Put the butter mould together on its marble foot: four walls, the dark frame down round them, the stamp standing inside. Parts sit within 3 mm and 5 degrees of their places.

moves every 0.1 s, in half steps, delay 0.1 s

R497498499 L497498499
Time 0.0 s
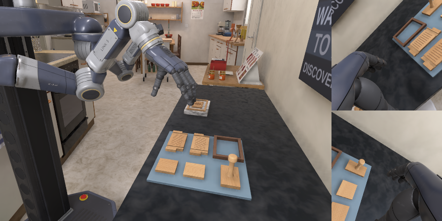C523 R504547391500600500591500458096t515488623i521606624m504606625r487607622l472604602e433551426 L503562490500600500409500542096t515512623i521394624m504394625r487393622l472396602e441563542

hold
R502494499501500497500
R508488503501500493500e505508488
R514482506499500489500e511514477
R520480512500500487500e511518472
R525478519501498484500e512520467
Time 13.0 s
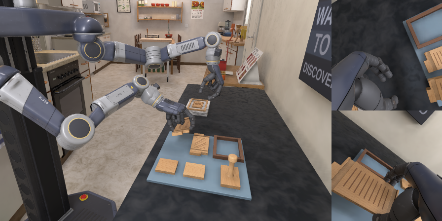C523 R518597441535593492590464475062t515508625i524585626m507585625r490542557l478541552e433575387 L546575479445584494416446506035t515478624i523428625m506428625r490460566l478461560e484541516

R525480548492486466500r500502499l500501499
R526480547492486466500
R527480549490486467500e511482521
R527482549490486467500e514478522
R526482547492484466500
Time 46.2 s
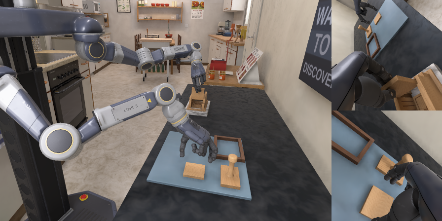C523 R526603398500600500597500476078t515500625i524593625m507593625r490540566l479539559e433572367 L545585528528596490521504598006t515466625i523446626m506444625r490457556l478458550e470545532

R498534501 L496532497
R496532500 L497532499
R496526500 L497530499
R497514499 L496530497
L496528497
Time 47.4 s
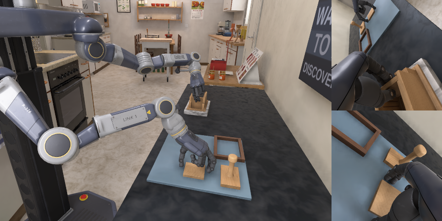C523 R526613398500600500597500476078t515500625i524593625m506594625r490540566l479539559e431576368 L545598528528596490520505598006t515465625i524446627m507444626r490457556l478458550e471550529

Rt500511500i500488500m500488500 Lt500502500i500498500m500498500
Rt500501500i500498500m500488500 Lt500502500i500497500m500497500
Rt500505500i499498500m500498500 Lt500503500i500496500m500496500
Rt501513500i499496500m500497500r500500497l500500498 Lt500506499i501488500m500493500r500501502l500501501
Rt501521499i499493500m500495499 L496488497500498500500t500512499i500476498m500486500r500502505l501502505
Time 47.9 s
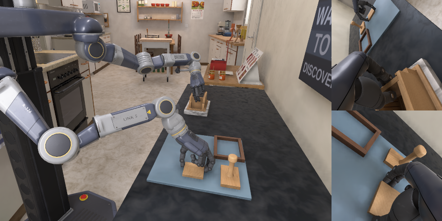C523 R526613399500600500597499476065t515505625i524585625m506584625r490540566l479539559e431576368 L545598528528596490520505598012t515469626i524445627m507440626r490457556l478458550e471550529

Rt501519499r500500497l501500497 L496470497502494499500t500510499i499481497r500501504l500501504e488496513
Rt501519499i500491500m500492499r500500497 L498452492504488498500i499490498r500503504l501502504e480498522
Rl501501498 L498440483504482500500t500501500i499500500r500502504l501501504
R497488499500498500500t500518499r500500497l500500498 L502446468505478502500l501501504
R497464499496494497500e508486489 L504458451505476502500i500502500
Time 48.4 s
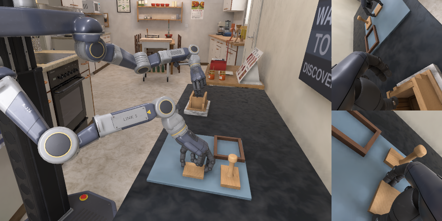C523 R526613399500600500597500476063t515507625i524585626m506585625r490540561l479540555e431575368 L545588526528596496509502600039t514480625i523426625m507427626r490460563l479461557e466551533

R500444504492490493500i499491499r500501497l500500498 L506468441507472501500r500500502
R503438514486484489500 L507472438507472501500l500500501
R506448526482478487500r500501498l500501498 L505474439508472503500
R511464535481476485500 L507474438508472503500r500499501
R513476538478474484500r499501498l500501498 L509474439507470501500
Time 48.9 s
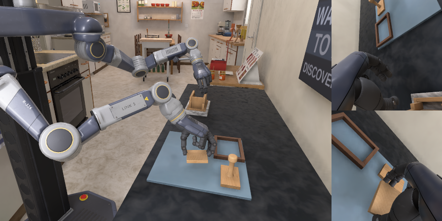C523 R527600403510599489599489491063t515507625i524585625m506585625r490541558l479540552e433572367 L547580511525596510483494598037t515479625i523427625m507427626r490460565l479461559e463556534

R511478539478474484500 L508474440505472502500
R511480539480474483500 L507472438505472502500
R511480539480476483500 L507472438507472501500e522482491
R511480539480476483500 L507472438507472501500
R511478539480474483500 L508474440507472501500
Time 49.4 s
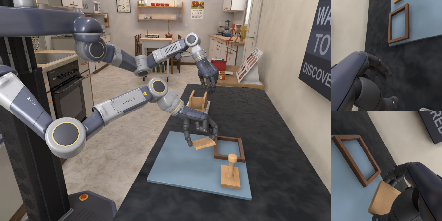C523 R532594413529592474595476518063t515507625i524585625m506585625r490542556l478541551e435570369 L550573495519595523458487590037t515479625i523427625m507427626r490460566l479461559e467554531

R512480537479474486500 L508474440508472503500
R512480537479476486500 L507474438508472503500
R510480537480476483500e511484503 L507472438507470501500
R510480537480474483500 L508474440507470501500
R511480535480474483500 L508474440507472501500
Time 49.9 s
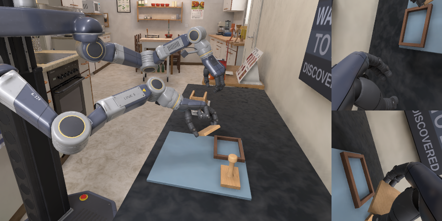C523 R536589422547582466585469543063t515507625i524585625m506585625r490542556l478541551e438567371 L552567480510594533438480576037t515479625i523427625m507427626r490460566l479461559e477547524

R510482537481476485500 L509474439507472501500
R512482537480476483500 L508472440508472503500
R512480537480474483500 L508472440508472503500
R509480536479474486500t502519499r500501500l500501500 L508474440509472500500e536456434
R511480535478476484500 L508474440509472500500e532456430
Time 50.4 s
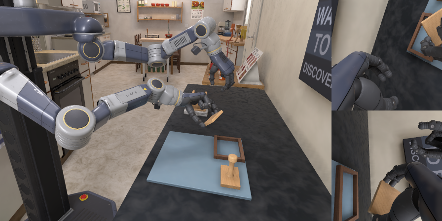C523 R541584433566566465567469567063t515507625i524585625m506585625r490542556l478541551e440564372 L555560464498591541420474555037t515479625i523427625m507427626r490460566l479461559e488537510

R511480535480476483500 L509474442507472501500e528458423
R511482535481474485500 L509474442507472501500
R511480535481474485500 L506478445507474501500
R511482535480474483500 L505484453508476503500
R513480534480474483500 L502496472507478501500
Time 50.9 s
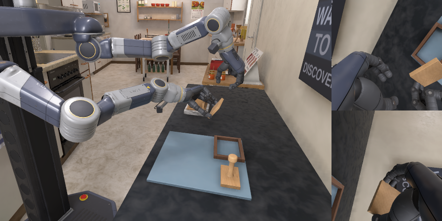C523 R546578444584548473542477588063t515507625i524585625m506585625r490543556l478542551e443559374 L557553447484587546409469527037t515479625i523427625m507427626r490460566l479461559e494526489

R512482532479476486500 L495512494504484500500
R510482529482480487500 L494518505502490499500
R507486523488484490500
R502490513493490495500 L496500500
R499496503496496497500 L495498498
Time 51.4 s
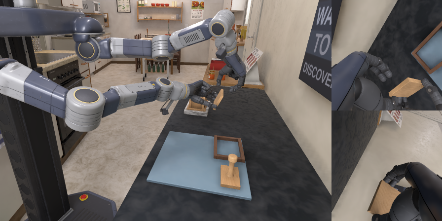C523 R550573452593534483523488597063t515507625i524585625m506585625r490543556l478542551e446552376 L557556446478586546407468516037t515479625i523427625m507427626r490460566l479461559e495525483

hold
hold
Rt500518499
hold
hold
hold
L496498500
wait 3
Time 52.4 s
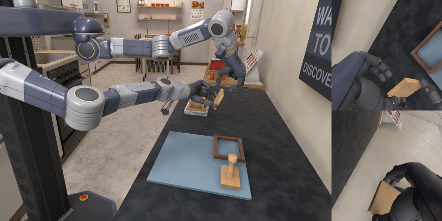C523 R550573452593533483522489597063t515507625i524585625m506585625r490543556l478542551e446552377 L557556446478586547407468516037t515479625i523427625m507427626r490460566l479461559e495526483

L496520506500500504500t500494499i500504500m500506499
L496540513501498506500
L492544520500498504500t500495500i500504501m500506500
L489534519t500497500i500504500m500505500
L490520512t500497500i500505500m500505500
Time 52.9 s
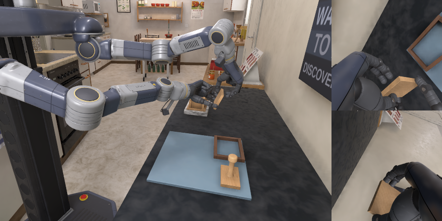C523 R550573452593533483522489597063t515507625i524585625m506585625r490543556l478542551e446552377 L556564450475585546408464515027t515474624i524431626m507433625r490460566l479461559e495530485

Lt500496500i500506500m500505500
R496496497 Li500505500m500505500
Lt500497500i500505500m500505500
Lt500496500i500506500m500505500
Lt500496500i500505500m500505500
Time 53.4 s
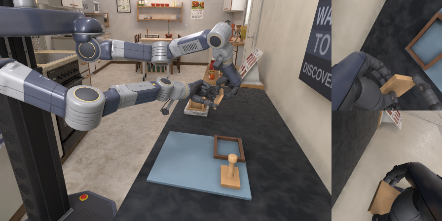C523 R550573452593533483522489597063t515507625i524585625m506585625r490543556l478542551e446551376 L555565450475585546408465515014t515469624i524440626m507441625r490460566l479461559e494532488

Lt500496500i500506500m500505500
Lt500501500i500506500
Lt500501500i500506500m500500499
Lt501494499i499502499m499503499
Rt500514499i500493500m500493499 Lt501488497i499502498m499504498r500500497l500499498
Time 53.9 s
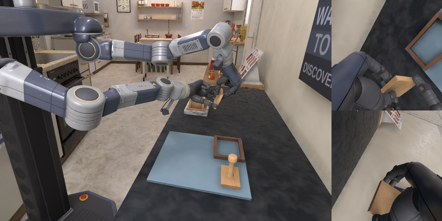C523 R550573452593533483522489597063t515507625i524585625m506585625r490543556l478542551e446551376 L556565450475585546408465515009t515469625i524446627m507445625r490460566l479461559e494532488

Rt500505500i500498500m500498500 Lt501485496i498504497m499506498l501500497
R497496499t500499500i500501500m500501500 L496496500t501487496m500506497r500500497l501499497
Rt500498500i500502500m500502500 Lt501486496i499507497m500508497r500500497l501499497
R493496499t500497500i500503500m500503500 L497496499r500500497
R472490503503504501500t500496500i500504500m500504500 Lr500500497l500500498
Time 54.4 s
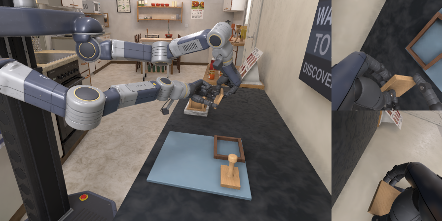C523 R550573452593533483522489597066t515505625i524586625m507587625r490543556l478542551e446551376 L555565451475585546408465515006t515466624i523445626m507446626r490460562l479460556e494532488

R449484501506508504500t500496500i500506500m500505500r500499502l501498502 L496498502r500500497l500500498
R437480474513514507500t500498500r500498506l500499503e487516457 L495498521502492495500
R436482441516520510500r500499504l500499504 L495500543504484491500m499508496r500499497l500499498
R444486416519524511500i499500500r500499503l500499503 L494504564507476487500e491504545
R452490406520524512500r500500502l501498504 L493506578508470485500
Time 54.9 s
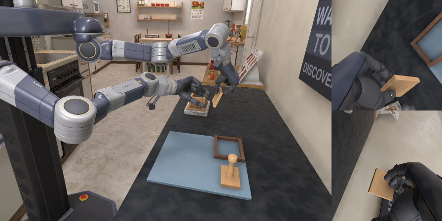C523 R537569446589539477532482593076t515501625i524593625m507592625r490541561l478541554e443556367 L555565455475585546406468509006t515466625i524446626m507446626r490460558l479460553e494533491

R455490402519524511500 L493506587509468482500r500499499l500499499
R455490402517524511500r500500502l501499503 L493506587509468482500
R454492400517524511500r500500502e458520443 L492504585510466484500
R455492399520524512500r500500502 L492506585508466485500r499499499
R455492399520524512500r500500502 L492506585510468484500
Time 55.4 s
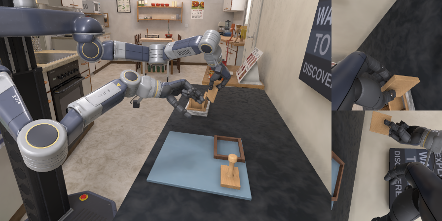C523 R523567417577554466555470578076t515501625i523592625m507592625r490541564l479539559e432564350 L554567480475586545404485475006t515466625i524446625m507446626r490458556l478458551e490536506

R455490399517524511500 L493504587509468482500e482506539
R454492400517524511500 L493504587509468482500e482502536
R455492399518524513500 L493504587510468484500
R455492399518524513500e450508463 L493506584510468484500
R455490399518524513500e451504465 L493506584509468482500
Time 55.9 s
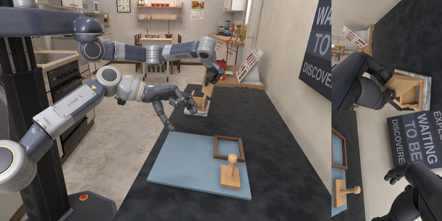C523 R511565390562568462574465558076t515501625i523592625m507592625r490541565l479539559e417570338 L553569505475586545416503447006t515466625i524446625m507446626r490458556l478458551e484538517

R455490399520524512500e448506468 L492504585509468482500
R455492399519524511500e450506472 L493504587510466484500
R455492399517524511500e451502474 L493504587510466484500
R455492399518524513500e452500477 L493506584509468482500
R455490399519524511500e453498479 L493504587509468482500
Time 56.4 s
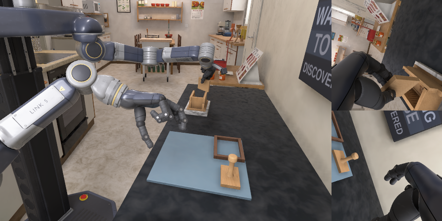C523 R498564363546581463588465534076t515501625i523592625m507592625r490541565l479539559e403571330 L551571528475586544438520424006t515466625i524446625m507446626r490458556l478458551e479540523

R455490399519522511500 L492506585509468482500
R456490401517522511500 L492508581510468484500
R458492405517522511500 L493514571510470484500
R465494423513518509500 L496528545509476487500
R475496446510512506500 L497536520506484490500t502487496i498506498m499509495r500499500
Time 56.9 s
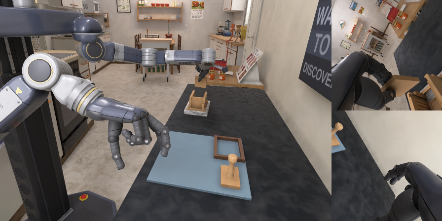C523 R486562337530590470595471509076t515501625i523592625m507592625r490541565l479539559e391571325 L550575550475587543467534412006t515466625i524446625m507446626r490458556l478458551e477542525

R487498471505508504500 L497524504504492494500
R495498489
L497498499500500500500
hold
hold
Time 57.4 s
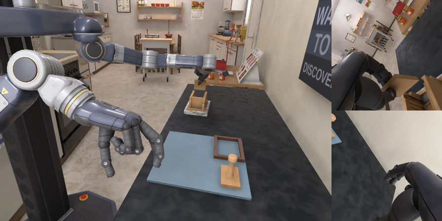C523 R484562332527592472596473504076t515501625i523592625m507592625r490541565l479539559e388570324 L550580551476587544473537411006t516466625i523446626m507447625r490457556l478458551e478545523

L500494500499502503500
L502494504497504504500
L502494504496506505500
L500496504496504506500
L499502503
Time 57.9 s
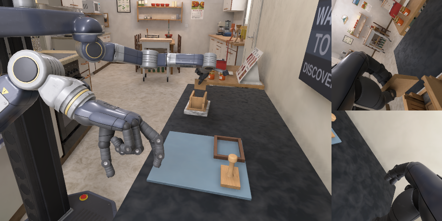C523 R484562332527592471596473504076t515501625i523592625m507592625r490541565l479539559e389570324 L551579552474587542469534411006t516466625i523446626m507447625r490457556l478458551e478544523

L499508498
L496510497
L497510499
L498506501
L499502498
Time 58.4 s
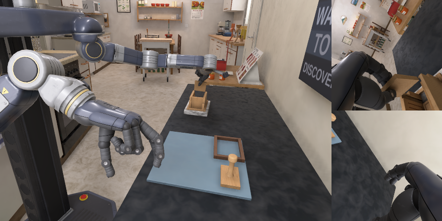C523 R484562332527592471596473504076t515501625i523592625m507592625r490541565l479539559e389570324 L551582552473587542469533411006t516466625i523446626m507447625r490457556l478458551e478545523

L499502498499502498500t500486496i499506498m498508496
L497500499500502496500
L495500498498500492500e494496510
L493500499496498493500e493498508
L494498501492500497500e496502505
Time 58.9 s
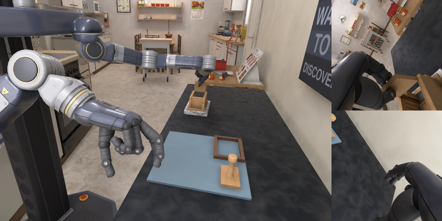C523 R484562332527592471596473504076t515501625i523592625m507592625r490541565l479539559e389570324 L551583552476588542469534411006t515466625i524445626m505447625r490457556l478458551e477545524

L496500505485500501500
L499498512478500505500
L502498517471500508500
L504498521467500510500
L502502521469500509500
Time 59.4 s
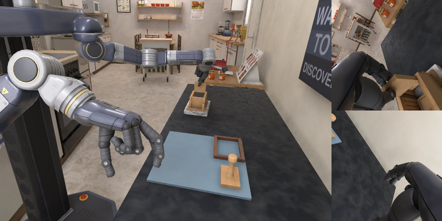C523 R484562332527592471596473504076t515501625i523592625m507592625r490541565l479539559e388570324 L551583554473593523469514406006t515466625i524445626m505447625r490457556l478458551e477544525

L502506517476500506500
L501508511483500502500t499487496
L498504505492500502500
hold
L497498499500500500500
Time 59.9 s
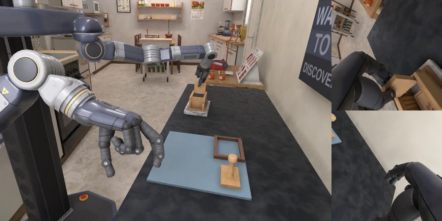C523 R484562332527592471596473504076t515501625i523592625m507592625r490541565l479539559e388570324 L552585557468595507469496405006t515466625i524446626m505447625r490457556l478458551e480540522

hold
hold
L496508497501500497500
L496520497
L496530497501500497500
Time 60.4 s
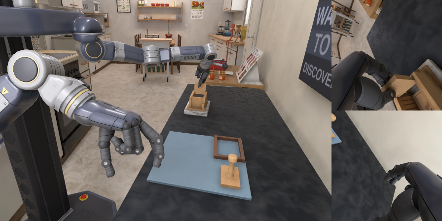C523 R484562332527592471596473504076t515501625i523592625m507592625r490541565l479539559e388570324 L552587557469595507469497405006t515466625i524446626m505447625r490457556l478458551e480540522

L497532499
L497532499
L497530499
L497530499
L497528499
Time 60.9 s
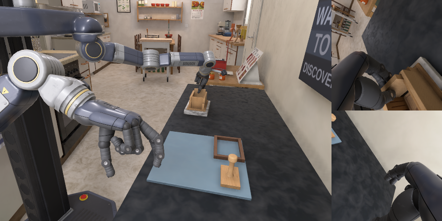C523 R484562332527592471596473504076t515501625i523592625m507592625r490541565l479539559e388570324 L552596557470595507469497405006t515466625i524446626m505447625r490457556l478458551e479545521

L497514499
hold
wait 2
Lt499490497i499505498m500506497
L497496499t500497499i500502499m500502499
Lt500501500i500499500m500499500
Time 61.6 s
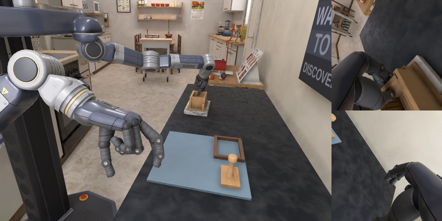C523 R484562332527592471596473504076t515501625i523592625m507592625r490541565l479539559e388570324 L552599557470595507469497405006t515466625i524446626m505447625r490457556l478458551e479546521

Lt500502500i500498500m500498500
Lt500503500i500496500m500497500
L497492499t500504500i500495500m500496500
L497472499499504498500t500510500i500487500m500487500r500502503l501502502e496486513
L496448497499510498500t500517500i500480500m500479500r500501503l500501503
L497428490496516497500t500522500i500476500m500474500r500502507l501502505
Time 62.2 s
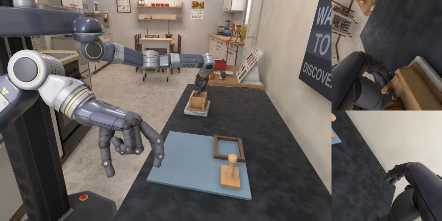C523 R484562332527592471596473504076t515501625i523592625m507592625r490541565l479539559e388570324 L552597557470595507468497405019t515473625i524438626m506440626r490457557l478459552e479545522

L497424477495522498500t500525500i500474500m500473500r500500504l500501504
L498446447495528498500t500521499i500478499m501477499r500500504
L499476420494532496500t501512499r500500502l500500502
L502498402494532496500r500500502e488520506
L501508396492532497500r500500502l501500502
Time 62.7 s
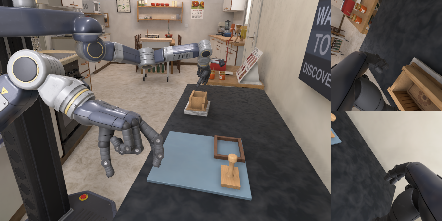C523 R484562332527592471596473504076t515501625i523592625m507592625r490541565l479539559e388570324 L552582548474596509450495414084t514503625i524404626m506404625r490459563l478461557e473544529

L501512396492532497500
L501512396492532497500r500501501
L501512396494532496500r500501501
L501512396494532496500e507516483
L503512395492532497500e511512481
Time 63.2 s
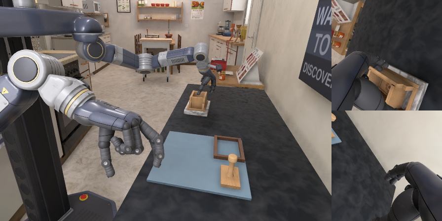C523 R484562332527592471596473504076t515501625i523592625m507592625r490541565l479539559e389570324 L553585520480597511426492433090t515505624i524401625m507401625r490459566l479461559e472551527

L503512395492532497500e513512478
L501512396494534496500e514514475
R497498499 L502512398494534496500e513514473
L502514398492532497500e516512469
L502512398492532497500e518510469
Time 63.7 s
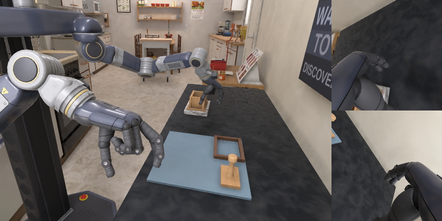C523 R484562331527592472596473504076t515501625i523592625m507592625r490541565l479539559e388570324 L554589492486599510409492460090t515505624i524401625m507401625r490460566l479461559e475555521

L502512398493532495500e517510467
L502512398493532495500e518510464
L502512398494532496500e518506461
L502512398494532496500e519506459
L502512398494532496500e518504457
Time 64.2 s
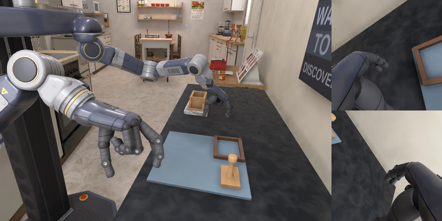C523 R484562331527592472596473504076t515501625i523592625m507592625r490541565l479539559e388570324 L556593461493599507400493494090t515505624i524401625m507401625r490460566l479461559e480557512

L502512398492532497500e518504455
L502514402491532496500e518502455
L502516411493530495500
L500526442495524496500
L498532474496518497500
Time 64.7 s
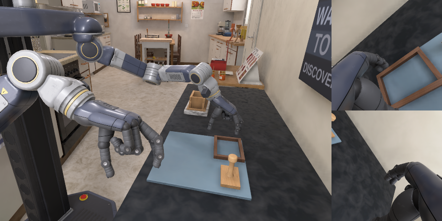C523 R484562331527592472596473504076t515501625i523592625m507592625r490541565l479539559e388570324 L557597433497600503403496524090t515505624i524401625m507400625r490460566l479461559e485558500

L499522494496510497500
hold
L499500503
hold
hold
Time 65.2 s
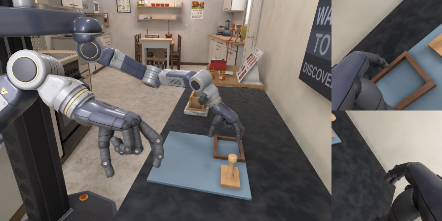C523 R484562331527592472596473504076t515501625i523592625m507592625r490541565l479539559e388570324 L557602430499600501405499532090t515505624i524401625m507400625r490460566l479461559e484561499

hold
hold
L499498503
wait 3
Li498492498m498488498r500505499l502504500
Li499485495m498485497
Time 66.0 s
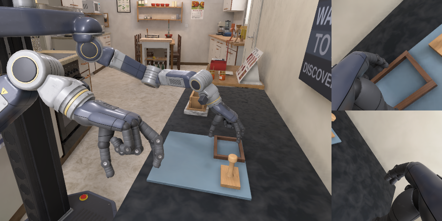C523 R484562331527592472596473504076t515501625i523592625m507592625r490541565l479539559e388570324 L557602430499600501405499532090t515505624i524401625m507400625r490460566l479461559e484561499

Li500486495m498485497r501505499
Li501486494m499488497r501504501l501502501
Li501487493m500491498
Li501487493m500492498
Li501490493m500494499
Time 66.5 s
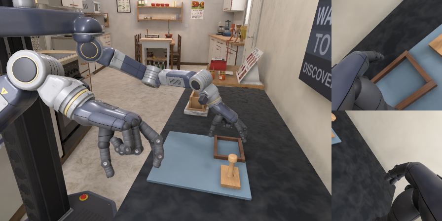C523 R484562331527592472596473504076t515501625i523592625m507592625r490541565l479539559e388570324 L557602430499600501405499532096t515505624i524380617m504380621r491467567l480466560e484561499

Li501490493m500495499
Li501492494m500495499
Lm500495499
Lm500495498
Li500498498
L498500501i500497497
